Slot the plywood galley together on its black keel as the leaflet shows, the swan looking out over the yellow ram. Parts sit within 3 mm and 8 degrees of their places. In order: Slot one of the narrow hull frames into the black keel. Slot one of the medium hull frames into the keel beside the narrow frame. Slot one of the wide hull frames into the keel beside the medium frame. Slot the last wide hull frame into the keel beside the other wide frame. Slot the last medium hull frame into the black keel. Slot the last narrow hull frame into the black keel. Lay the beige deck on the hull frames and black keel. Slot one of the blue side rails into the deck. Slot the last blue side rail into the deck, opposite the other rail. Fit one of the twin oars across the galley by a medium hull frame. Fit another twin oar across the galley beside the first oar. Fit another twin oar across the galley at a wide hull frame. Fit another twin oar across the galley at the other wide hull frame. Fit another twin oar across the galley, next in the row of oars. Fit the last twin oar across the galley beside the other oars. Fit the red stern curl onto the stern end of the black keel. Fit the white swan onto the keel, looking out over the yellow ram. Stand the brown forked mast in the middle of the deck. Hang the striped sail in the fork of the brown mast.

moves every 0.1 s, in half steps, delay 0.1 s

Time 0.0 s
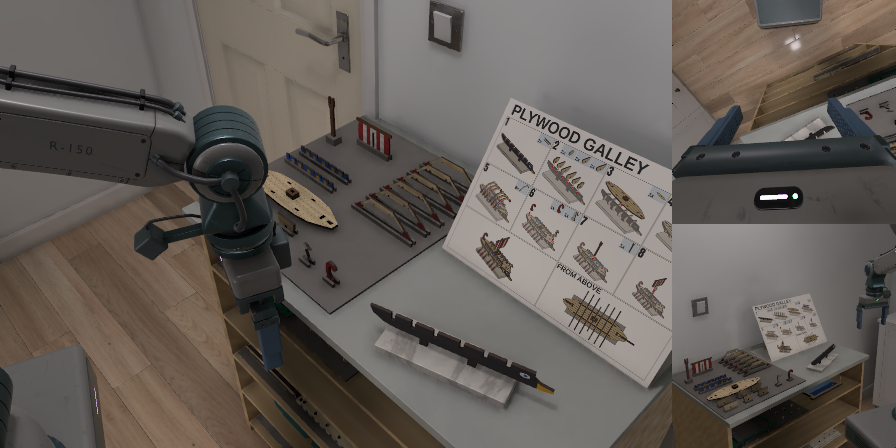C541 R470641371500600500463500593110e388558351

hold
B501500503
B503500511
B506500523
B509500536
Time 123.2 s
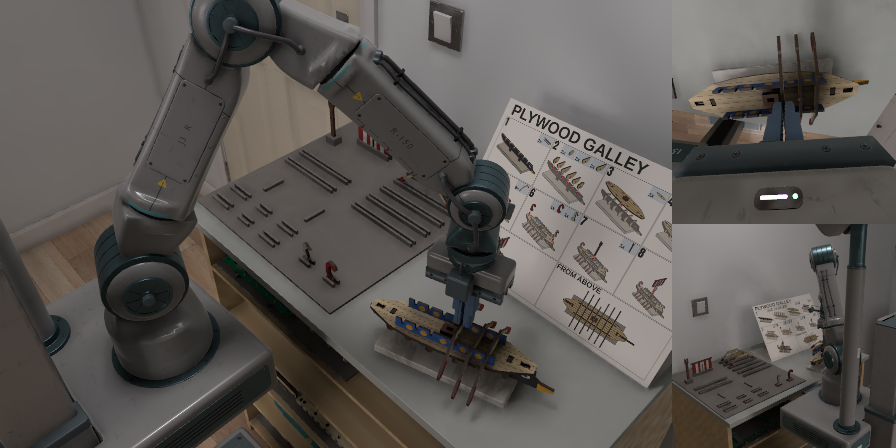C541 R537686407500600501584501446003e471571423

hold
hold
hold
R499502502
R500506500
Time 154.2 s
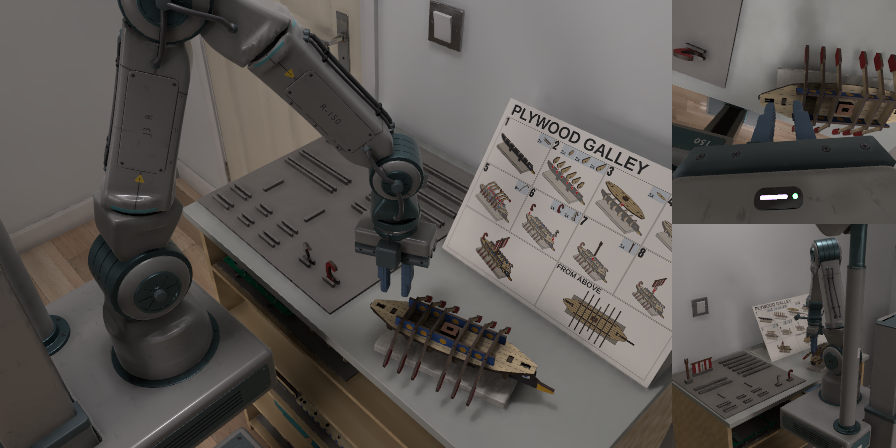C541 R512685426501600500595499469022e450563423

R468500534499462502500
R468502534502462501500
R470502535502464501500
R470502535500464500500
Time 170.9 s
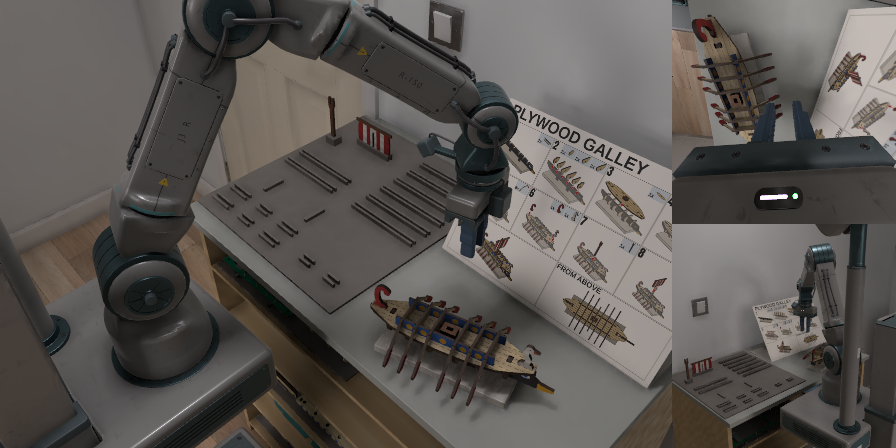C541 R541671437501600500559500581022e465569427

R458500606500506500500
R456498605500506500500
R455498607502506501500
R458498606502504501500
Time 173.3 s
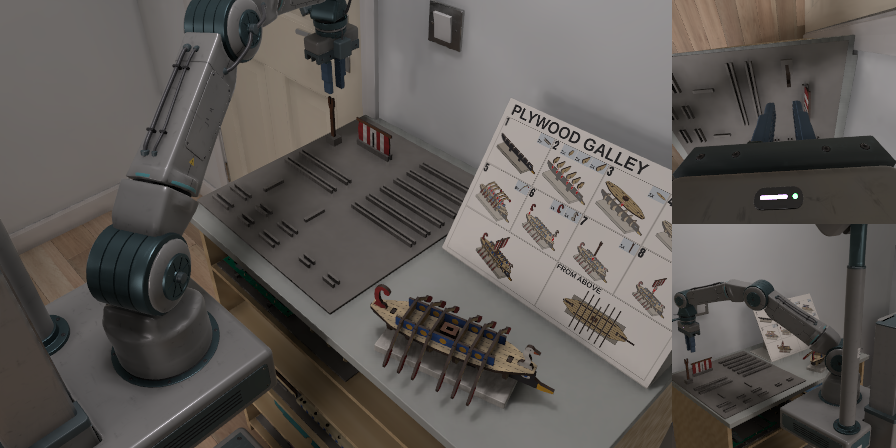C541 R488674566500600499576501565022e452605486

R492530518
R499518502
R500506500
hold
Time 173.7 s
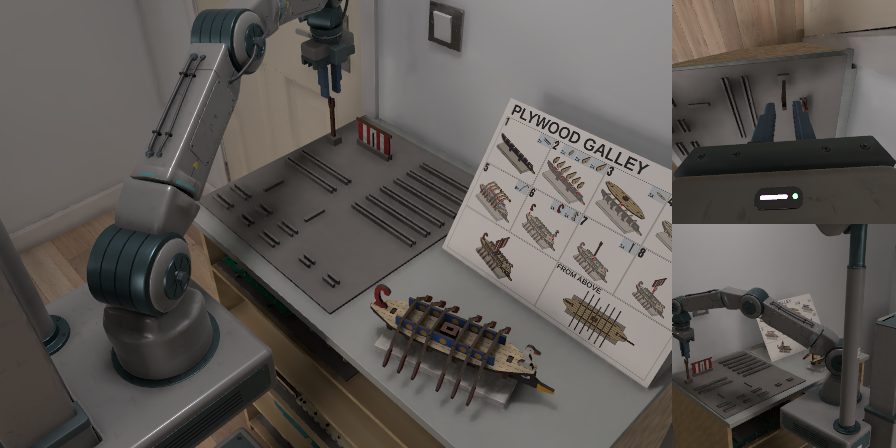C541 R487678568500600500576500565022e452608488

hold
R500512500
R500528500
R500540500
R500540500
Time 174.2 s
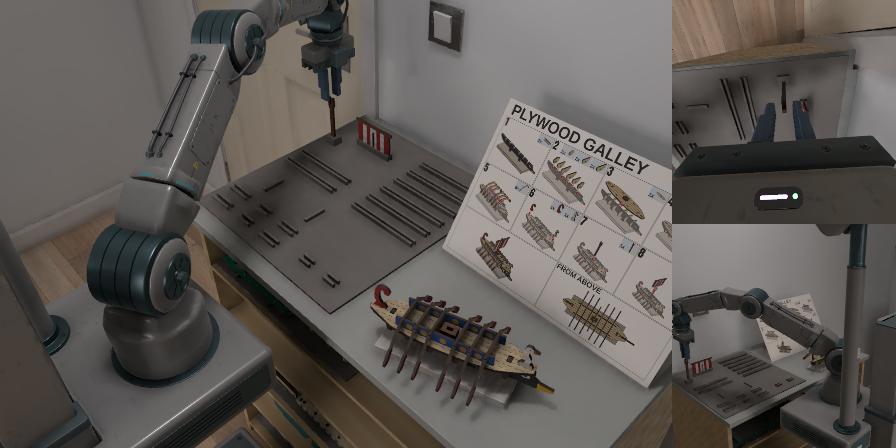C541 R487682568500600500576500565022e452609489

R499538497
R500532500
R500518500
hold
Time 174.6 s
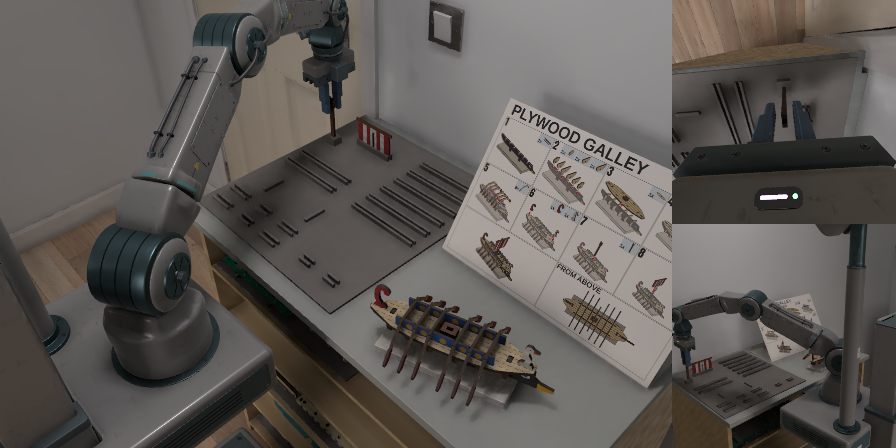C541 R487689568500600500576500565022e452611490

hold
R500500500
R500500500501500498478
hold
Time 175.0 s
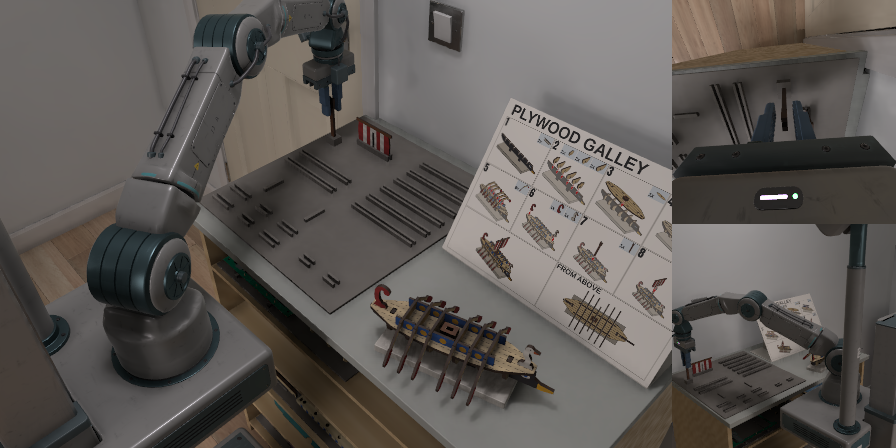C541 R487689568500600500576500565022e452611490

hold
hold
hold
hold
R500488500
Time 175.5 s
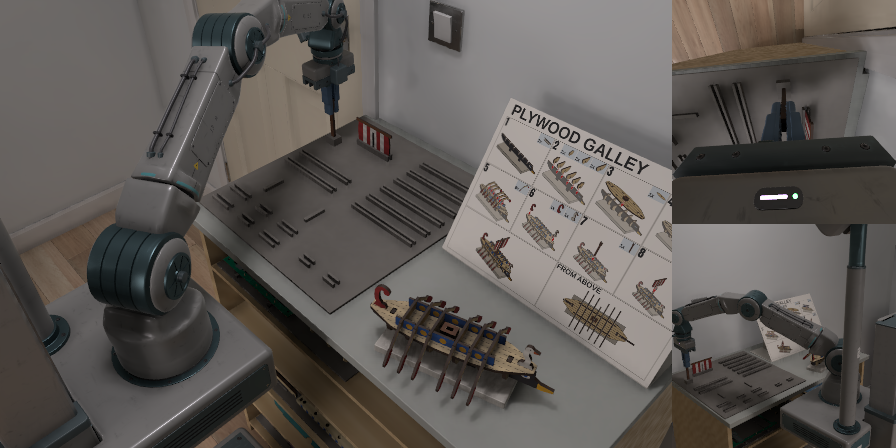C541 R487689568500600500576500565006e452611490

R500476500
R501466498
R501464498
R501464498
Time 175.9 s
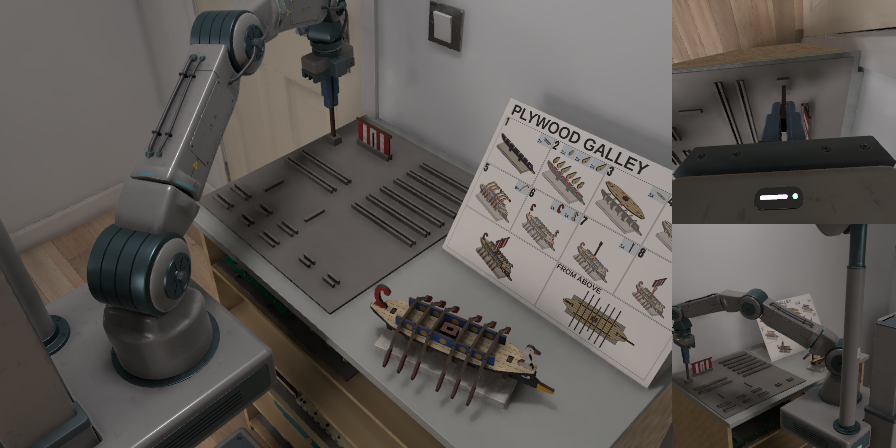C541 R487683568500600500576499565006e452609489

R502464496
R507462479
R514460456
R521466424499498502500
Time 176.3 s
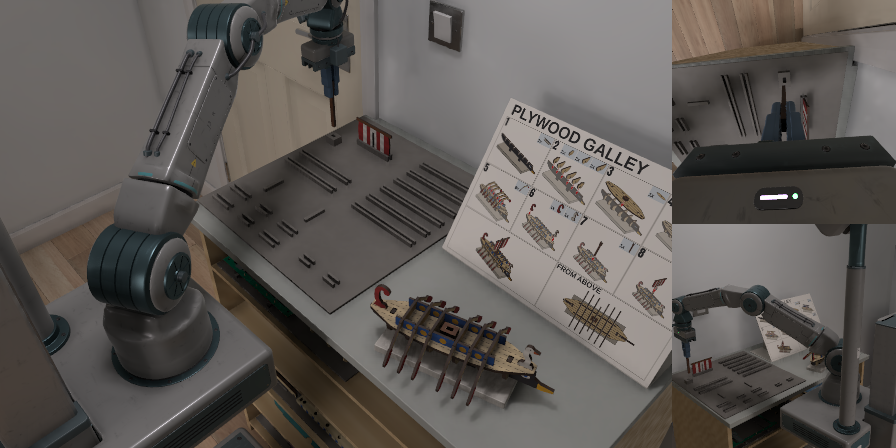C541 R489676564500600500576499565006e451602485

R527476405499496502500
R532484394500494500500
R532488392500494500500
R531490389498494499500
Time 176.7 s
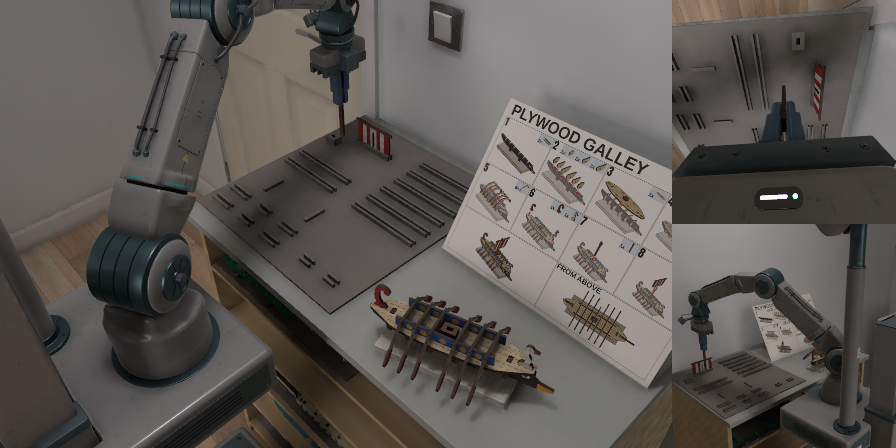C541 R494672543500600501573499568006e451586471

R530492391498494499500
R530492391500492500500
R530490391499492502500
R532490392497494501500
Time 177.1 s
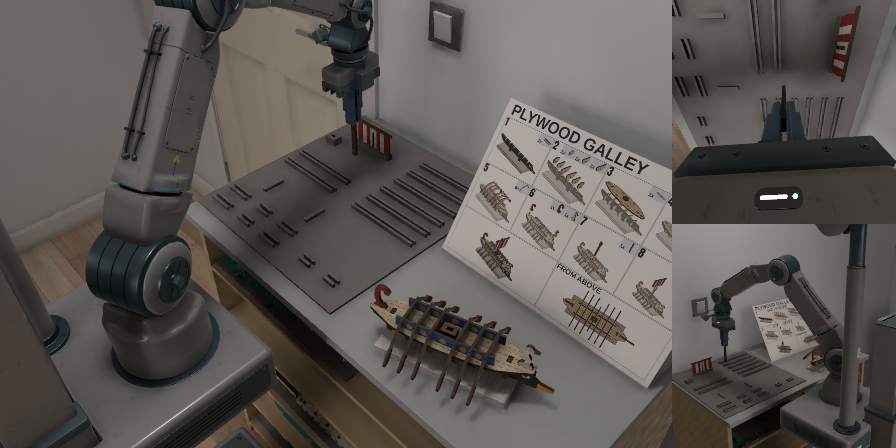C541 R501670521500600501570499572006e451576457

R532492392498494499500
R530492391500494500500
R530490391500494500500
R530490391497494501500
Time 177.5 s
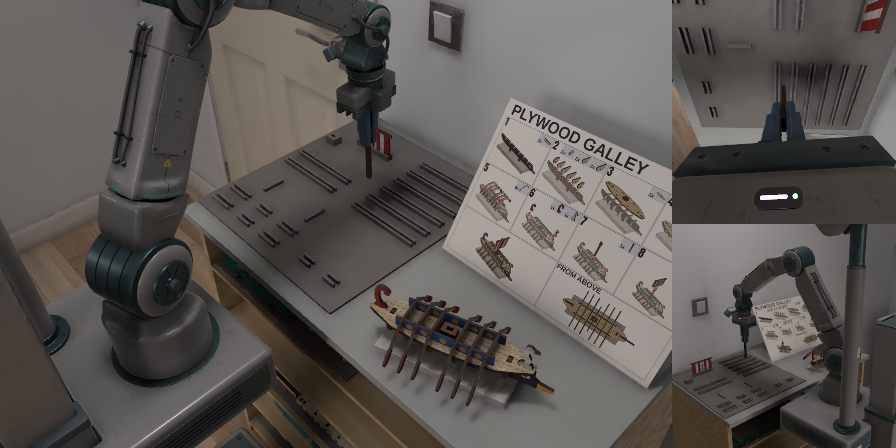C541 R507668498500600501566499575006e450569444

R530492391497494501500
R530492391500494500500
R532492392500494500500
R532492392498494499500
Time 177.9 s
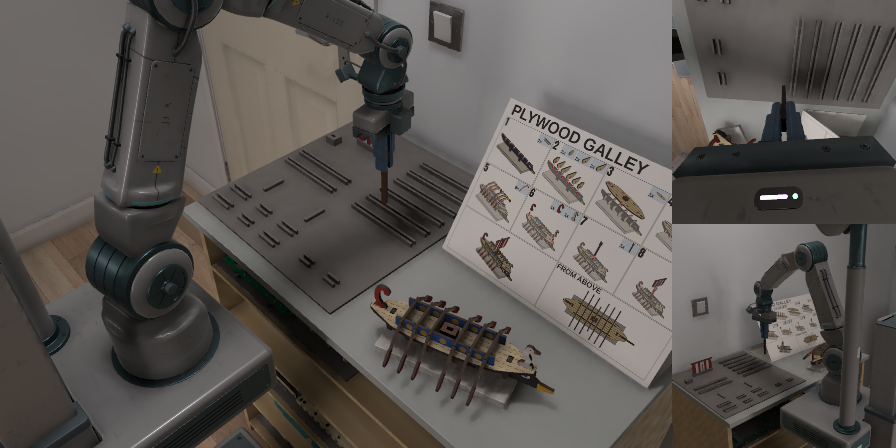C541 R514667476500600501563499578006e449565434

R532492394498494499500
R530490391500494500500
R530490391500494500500
R530492391497494501500
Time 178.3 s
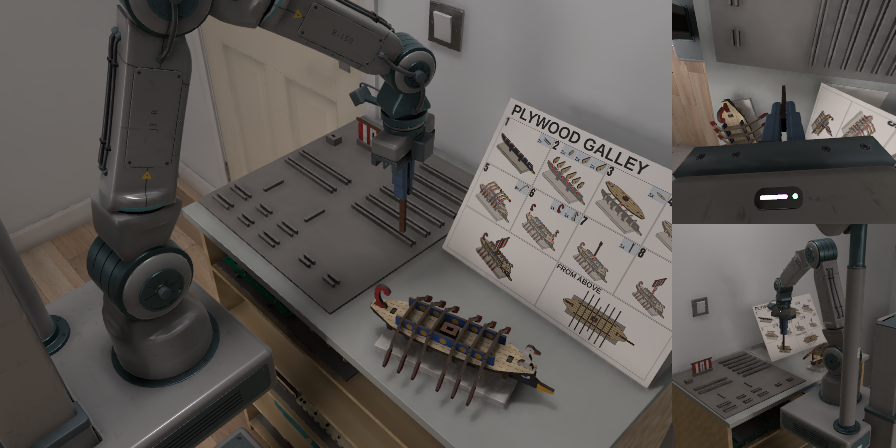C541 R520665454500600501559499580006e449563426

R530492391497494501500
R530492391500494500500
R530492391500494500500
R530496391498494499500
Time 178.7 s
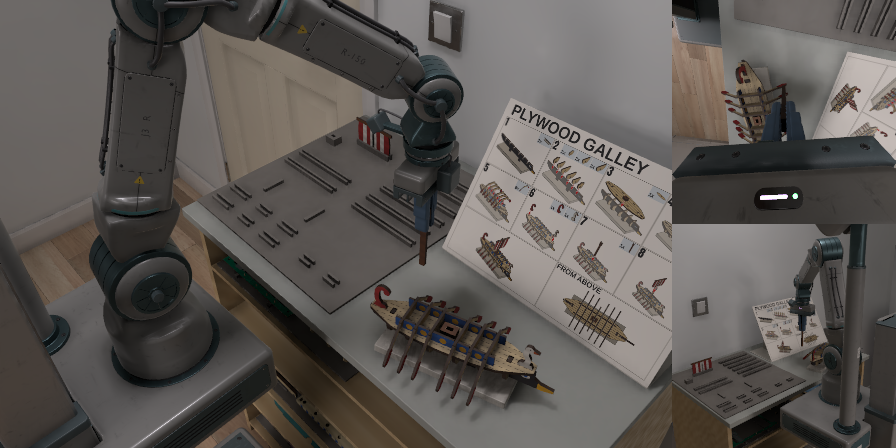C541 R527663431500600501556499583006e450562420

R531500396498494499500
R527512405
R522522422500496500500
R514530452
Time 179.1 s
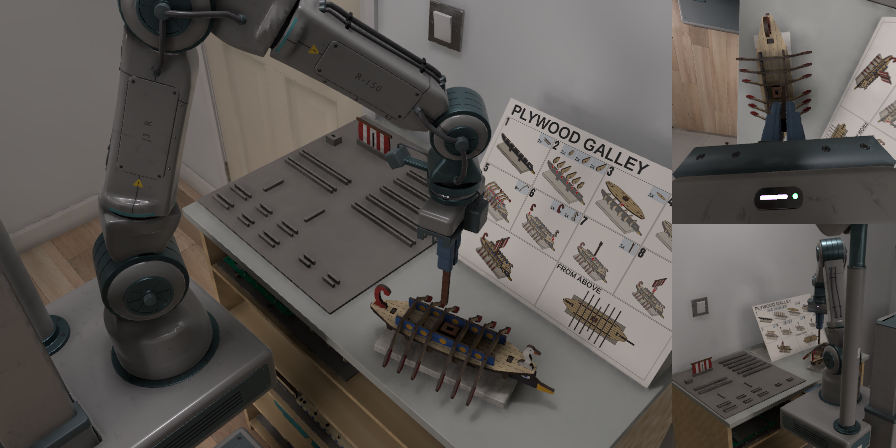C541 R532665412500600501553499585006e455564417

R508528482
R502518496
hold
R500500500
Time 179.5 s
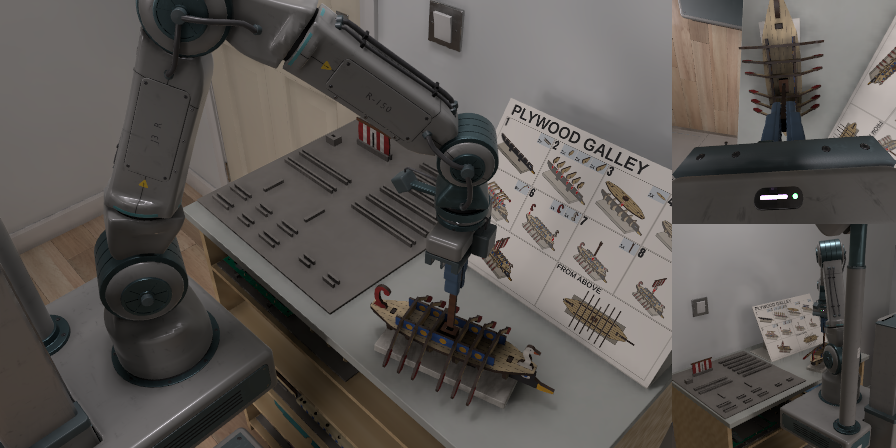C541 R533669409500600501552500585006e458565418

hold
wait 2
R500502500
R500506500
R500510500
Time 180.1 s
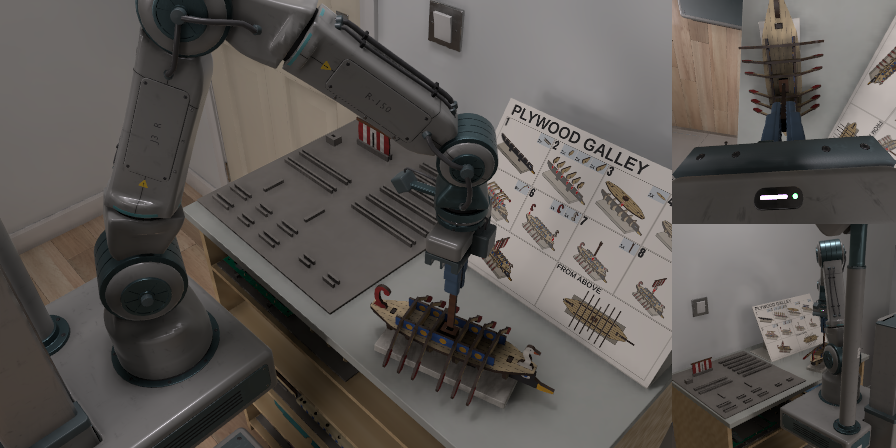C541 R533670410500600501552499585006e459565418

R499512502
R499512502500502500500
R500512500
R500512500
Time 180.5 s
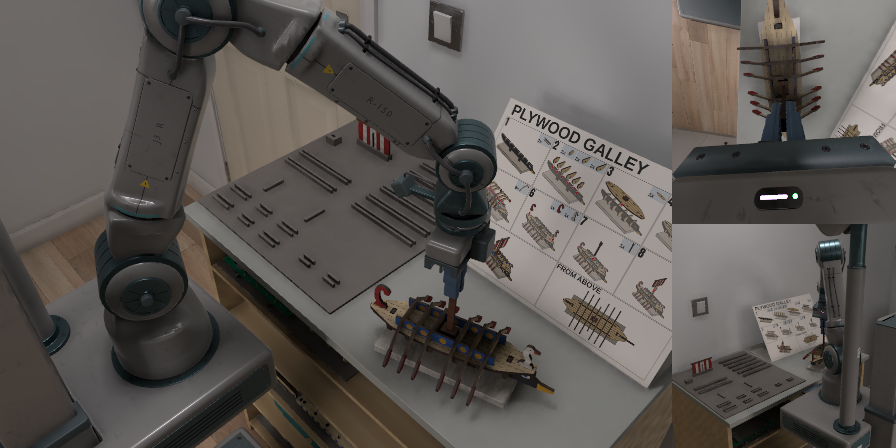C541 R533672410500600501553499585006e460565418

R500510500
R500510500
R500510500
R500512500
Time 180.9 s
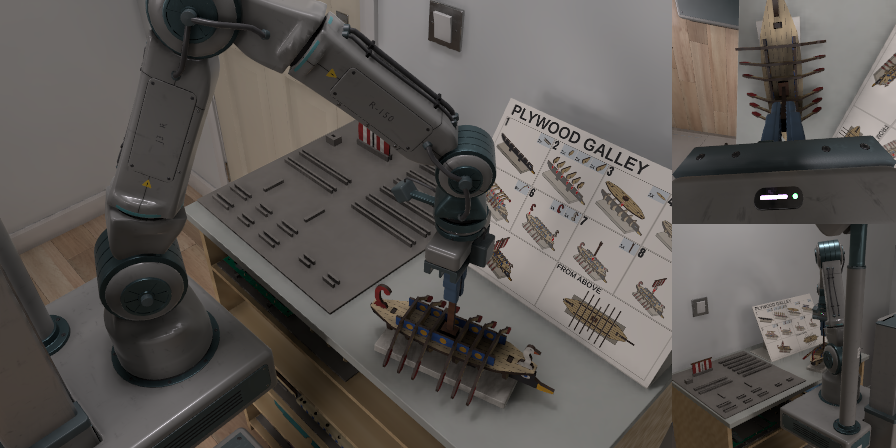C541 R533674410500600501553500585006e461566418

R500510500
R501508498
hold
hold
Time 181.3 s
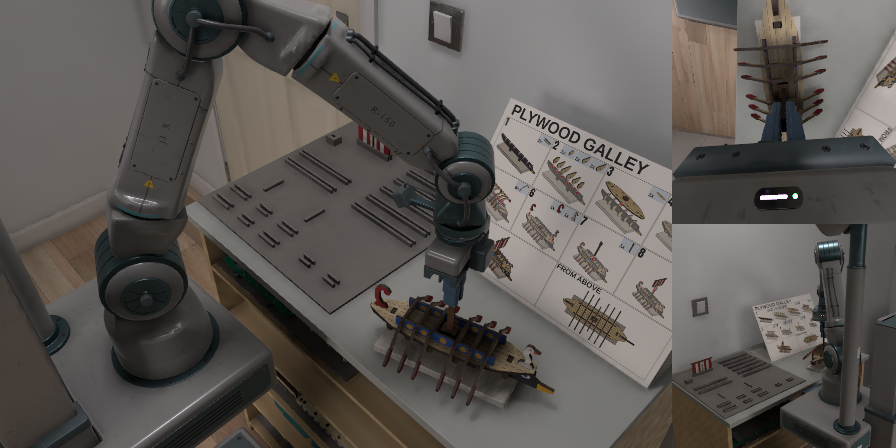C541 R533676410500600501553499585006e462566418

R500500500
hold
hold
hold
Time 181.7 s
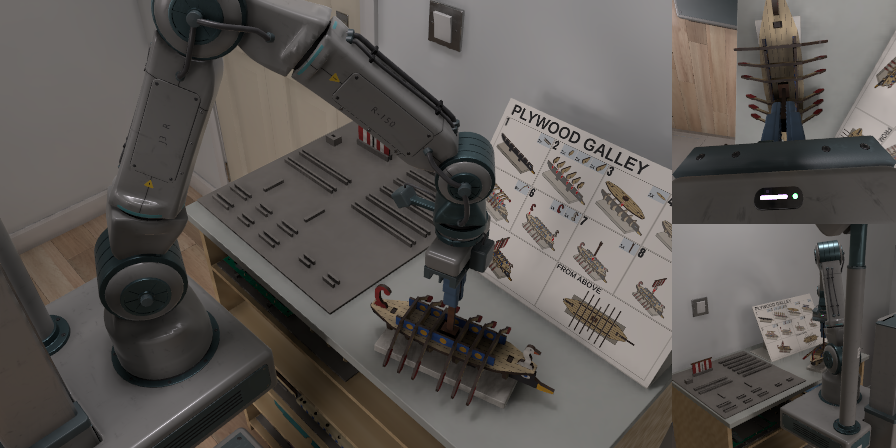C541 R533676410500600501553499585006e462566419

R500500500500500500510
R500500500500500500509
hold
hold
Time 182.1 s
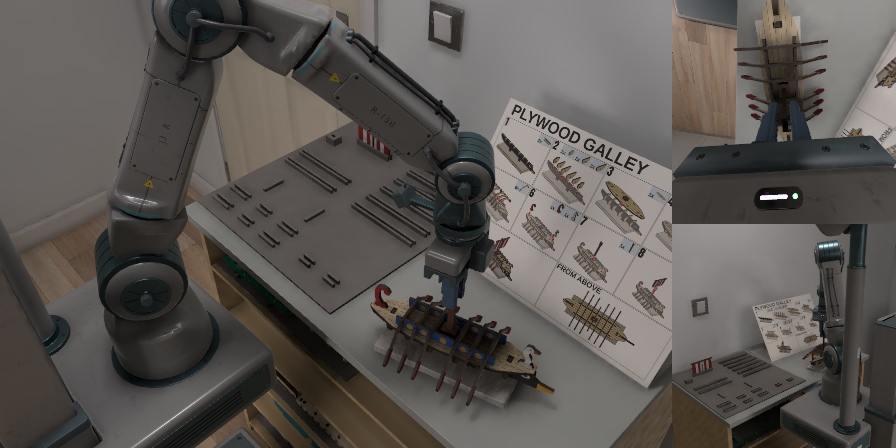C541 R533676410500600501553499585015e462566419

hold
hold
hold
R500488500
R500476500
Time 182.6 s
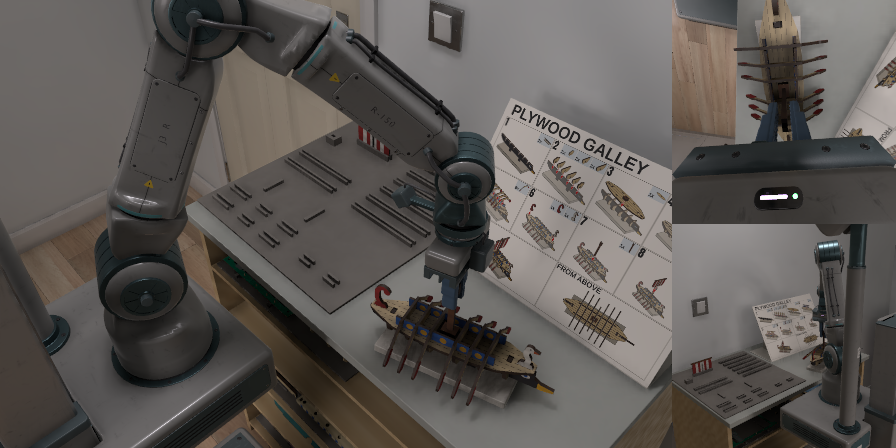C541 R533676410500600501553499585015e461566418

R500468500
R500466500
R500464500
R499460502499500502505
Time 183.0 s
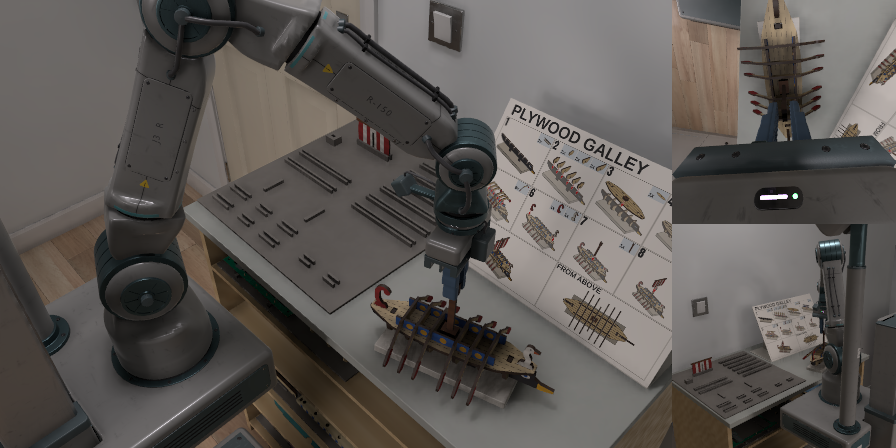C541 R533669410500600501553499585015e458565417

R498454514
R495452533500500500500
R493464564500504500500
R486482590500506500500
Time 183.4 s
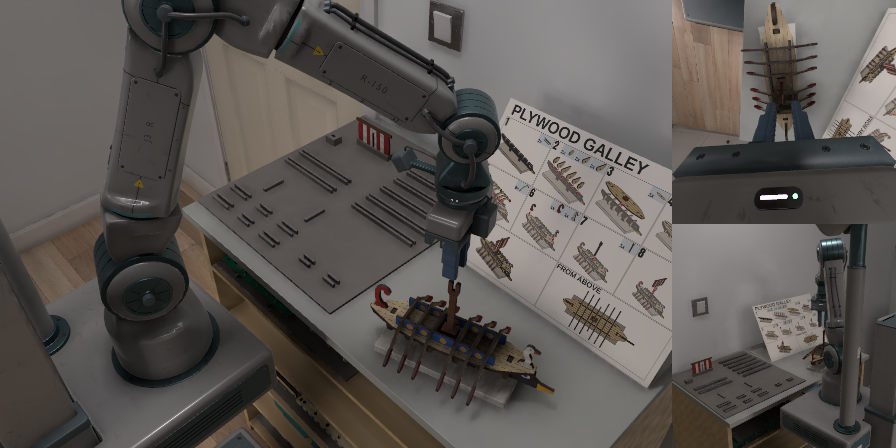C541 R533660414500600500554500584020e453563418

R486502607500506500500
R485512609500506500500
R485518609500506500500
R487520609500506500500
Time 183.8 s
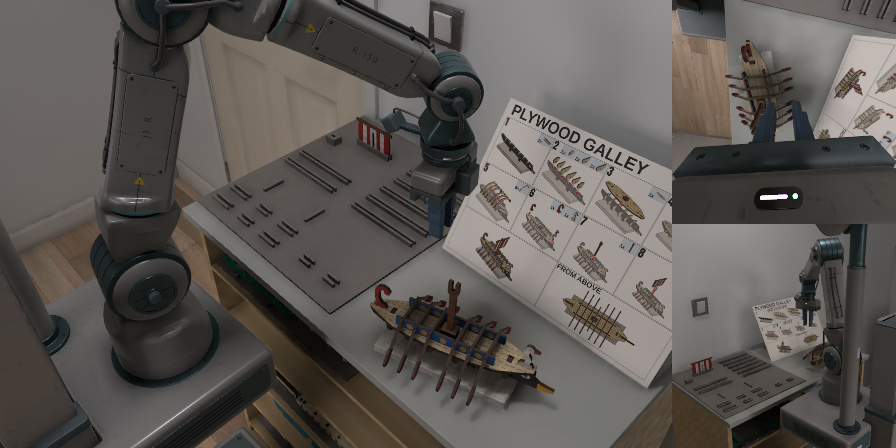C541 R529660435500600500557500582020e452563423

R485520609502506501500
R485520609502506501500
R486520607501506498500
R485522609500508500500
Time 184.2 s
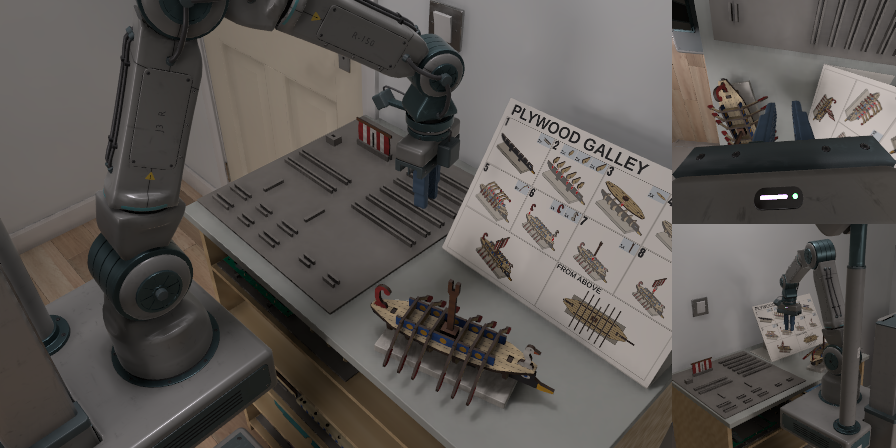C541 R526664458500600500561500579020e454566431

R485520609502508501500
R487520607502506501500
R486520607501506498500
R485522609501506498500
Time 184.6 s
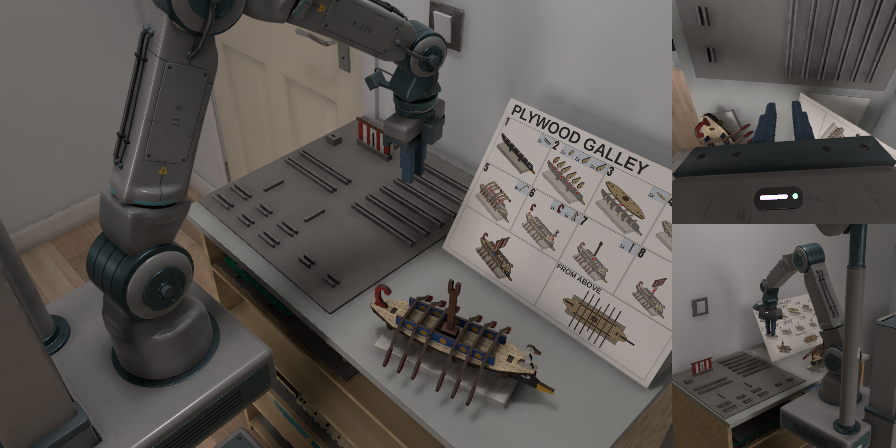C541 R523669480499600500565500576020e457570442

R485520609500506500500
R486520607502506501500
R486520607502508501500
R486520607501506498500
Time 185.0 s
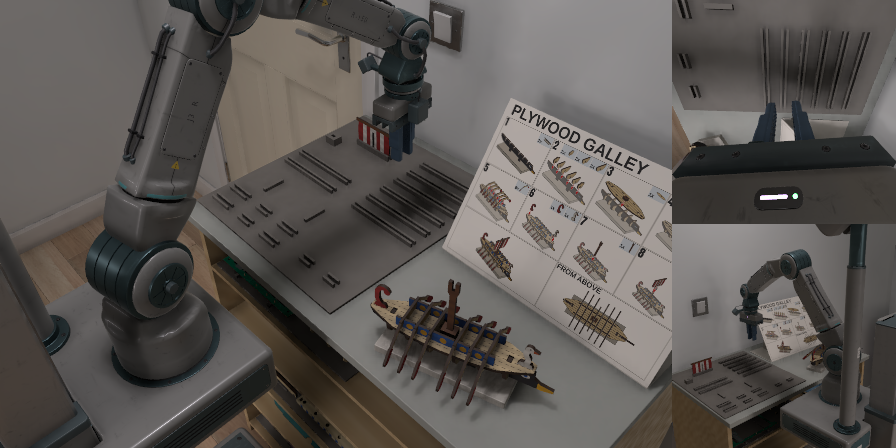C541 R520673502499600500568500573020e459577454

R485520609501506498500
R485522609500506500500
R486522607502506501500
R486522607502506501500
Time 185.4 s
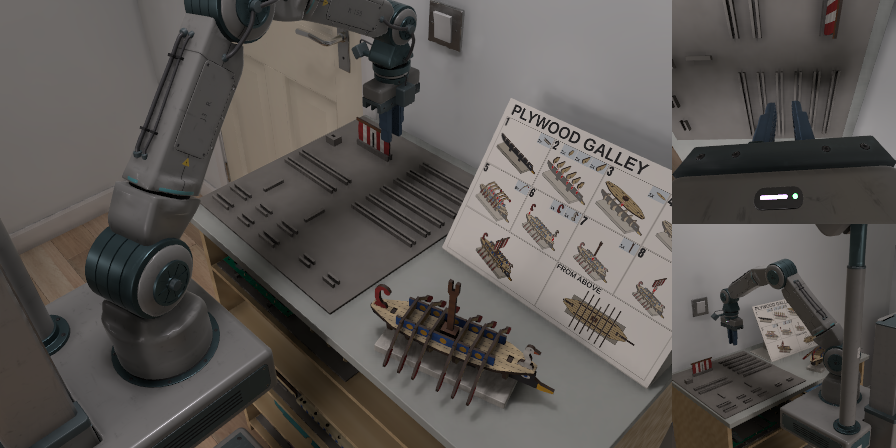C541 R517677525500600499572501570020e461588467

R484524606501508498500
R485530602501506498500
R489538589500504500500
R493542569502504501500
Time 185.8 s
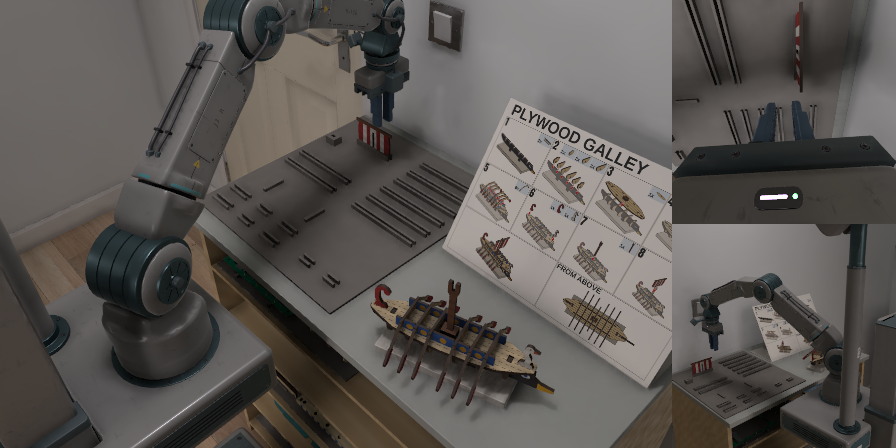C541 R514683546500600500575500566020e463603480

R496540542
R497530518
R499516502
R501506498
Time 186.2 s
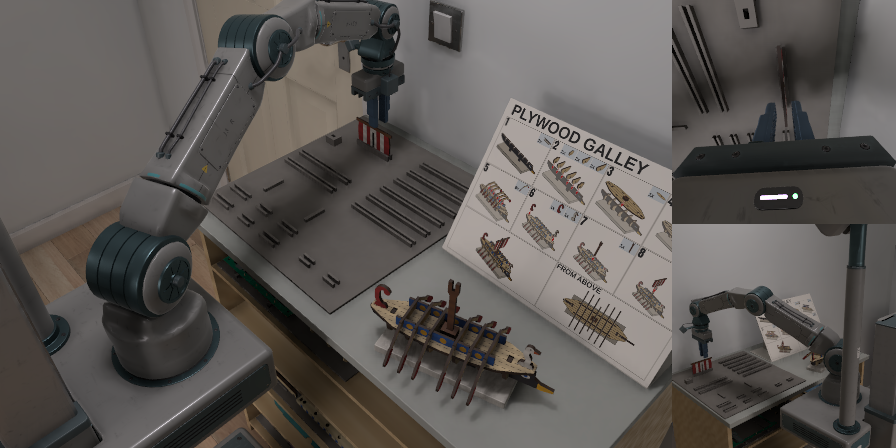C541 R513690554500600500576500565020e464610484

hold
hold
R500514500
R500528500
R500536500
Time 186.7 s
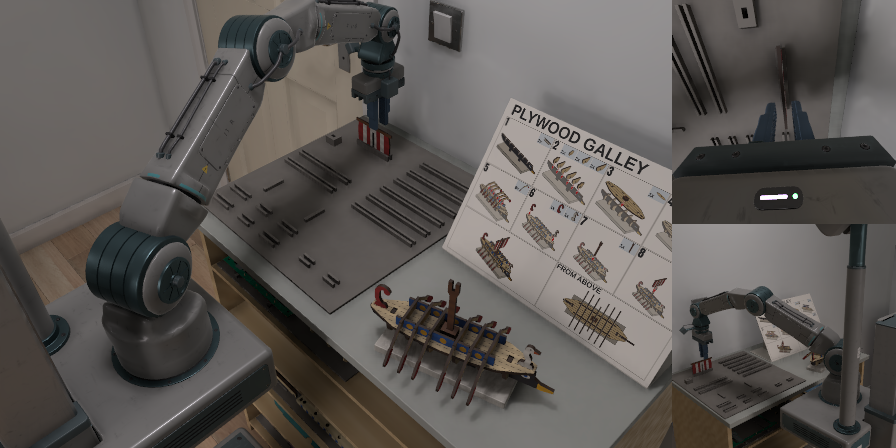C541 R513692554500600500576500565020e464611485

R500530500
R500518500
R500508500
hold
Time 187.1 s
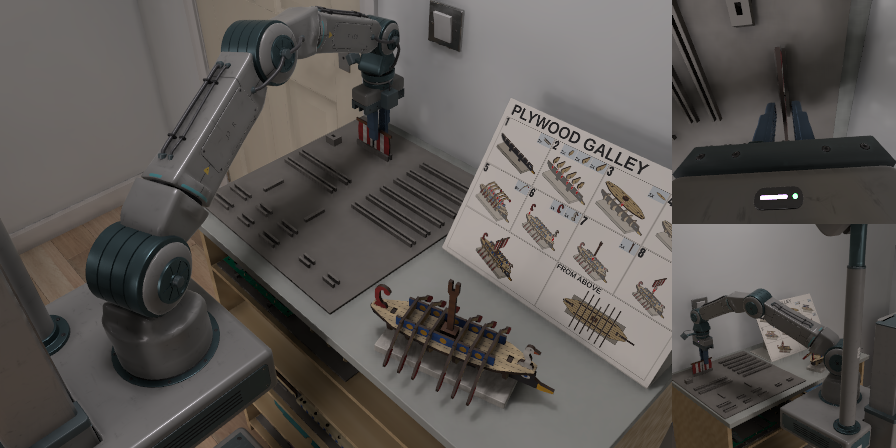C541 R513698554500600500576500565020e464612485

R501500498500500500480
hold
hold
hold
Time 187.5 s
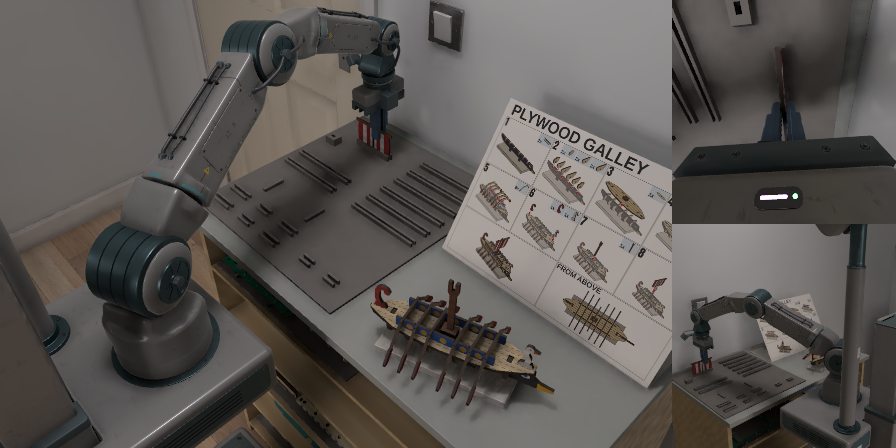C541 R513698554500600500576500565004e464612485

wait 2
R500484500
R500468500
R500458500
R502458496
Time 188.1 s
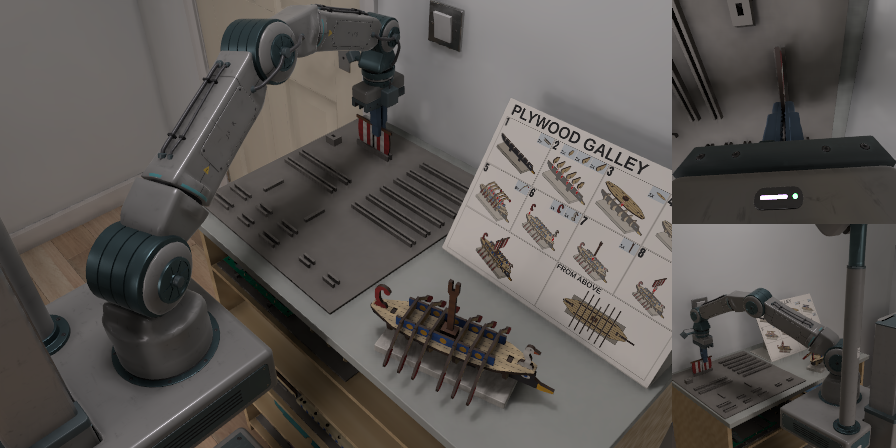C541 R513694554500600500576500565003e464610484

R502454479
R505452457500506500500
R508454430500514500500
R513458408500522500500
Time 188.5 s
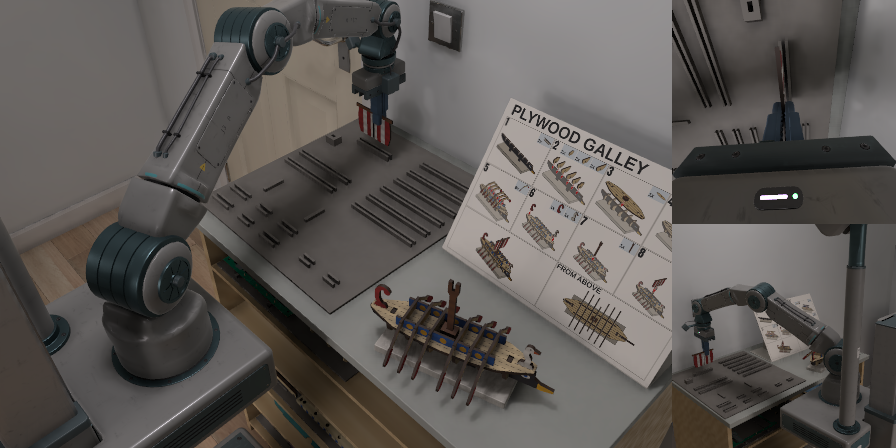C541 R514684548500600501578500563003e462600479

R514464395499526502500
R513468391499528502500
R513470393497528501500
R513470393498528499500
